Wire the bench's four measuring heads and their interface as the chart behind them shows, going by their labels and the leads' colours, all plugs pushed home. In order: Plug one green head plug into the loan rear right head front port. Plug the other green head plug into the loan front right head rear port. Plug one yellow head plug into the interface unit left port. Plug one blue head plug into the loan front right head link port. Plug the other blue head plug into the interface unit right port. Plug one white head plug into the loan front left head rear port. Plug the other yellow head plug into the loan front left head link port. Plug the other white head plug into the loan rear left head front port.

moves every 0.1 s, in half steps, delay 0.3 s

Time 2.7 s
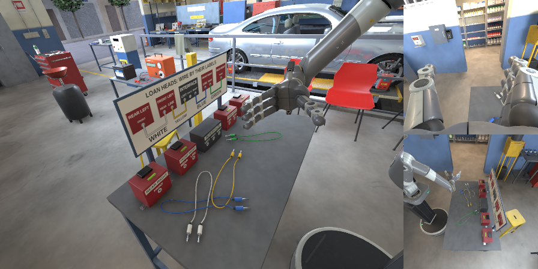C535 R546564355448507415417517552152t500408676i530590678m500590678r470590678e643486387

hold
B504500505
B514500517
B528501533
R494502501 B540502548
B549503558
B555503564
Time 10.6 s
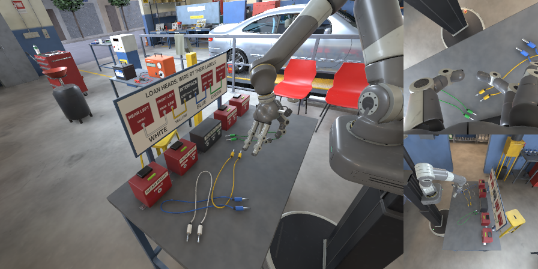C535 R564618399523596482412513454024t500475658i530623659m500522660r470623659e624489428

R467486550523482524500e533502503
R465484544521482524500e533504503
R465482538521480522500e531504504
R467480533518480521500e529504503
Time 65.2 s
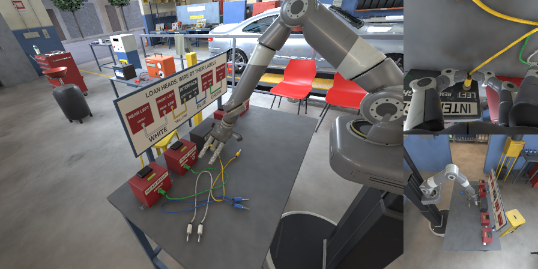C535 R504658439466593513453495412007t500480658i530624657m500510661r470624657e577508424

Rt500508497i500491507m500490494r500492506
Rt500507497i500492506m500490494r500492506
Ri500492506r500492506
R496500501i500492505r500492505
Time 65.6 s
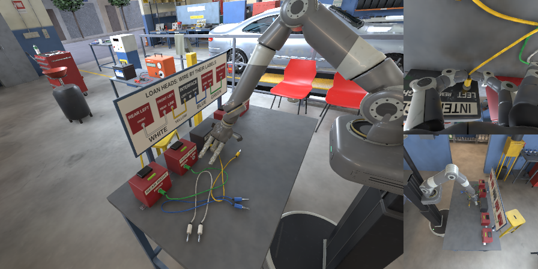C535 R504658439466593514453495412004t500482658i530621660m500509661r470621660e577508424

R495500504i500492505r500492505
R491502505i500492505r500492505
R486502509i500492505r500492505
R483500512i500492505r500492505
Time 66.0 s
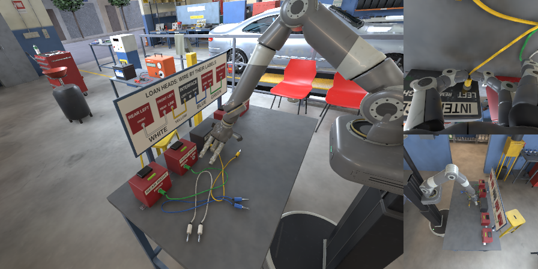C535 R504658439466593514452495412003t500482658i530611668m500509661r470611667e577508424

R479500514i500494503r500492504
R474500518
R475500519
R478502516i500498501r500497501
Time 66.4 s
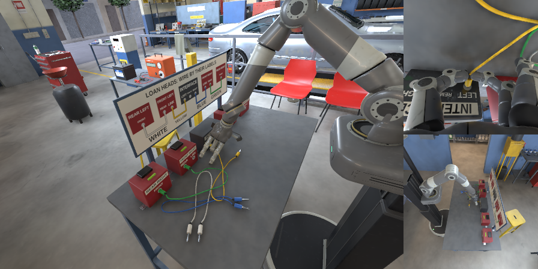C535 R503658439466593513452495412003t500483657i530601674m500509660r470602673e577509425

R483500512
R483500512
R488500508
R495500504
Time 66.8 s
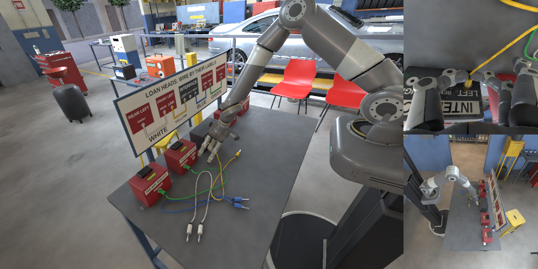C535 R501658441466593513452495412003t500483657i530597675m500510660r470596676e577511427

R498500501
hold
R499500503
hold
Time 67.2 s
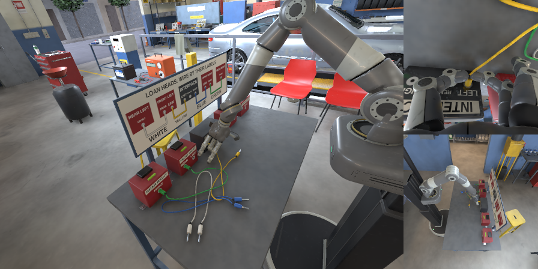C535 R501658441466593514452495412004t500483657i530596676m500510660r470594676e577510426

hold
R498500501t500505498i500502499m500491496r500503499
R498498501t500500499i500513492m500500498r500514493
Rt500494500i500519489m500509499r500519489
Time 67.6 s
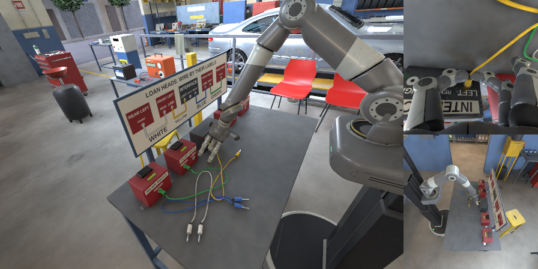C535 R501658441466593514452495412004t500483657i530596676m500510660r470594676e577510426

R500496500t500493500i500525483m500513500r500521487
R503484497t500492501m500513500r500518487
R510470492t500495500i500510491m500507500r500512491
R515458482500510500500t500498500m500502500
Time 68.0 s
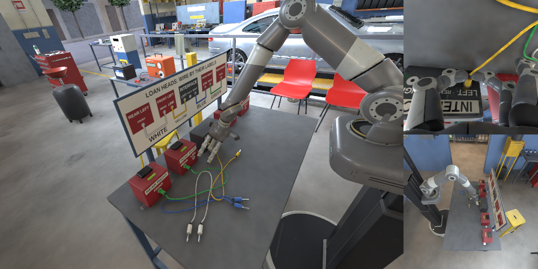C535 R501658441466593514452495412007t500482657i530606670m500512660r470606671e577510426

R517450471500520500500i500502498r500503497
R514454457497530503500
R514464449494538506500
R515472446492540507500r500502498e506470456
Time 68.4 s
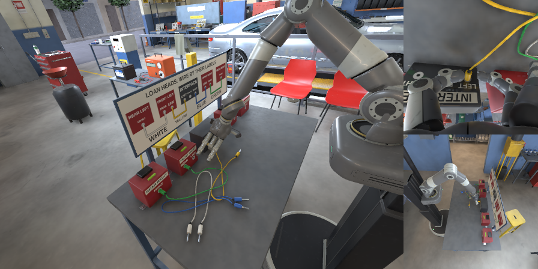C535 R502653440466593514451495413025t500475658i530623658m500523660r470623658e580504423

R513480447487540511500e521482495
R514486449482540515500e531494523
R514488449479542518500e534500535
R513490442473548520500r500505496e532504537
